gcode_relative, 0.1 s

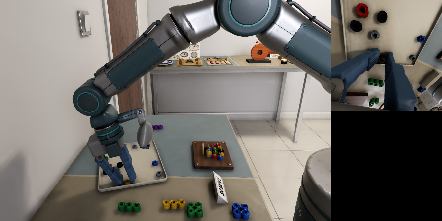R 638 39 19, -24 -8 -97, -91 -32 26, 18. Base. Camera 426 544 432, 19 -91 -38, -98 -19 -3

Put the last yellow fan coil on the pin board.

G91 G1 X-0.2 Y0.0 Z-0.7
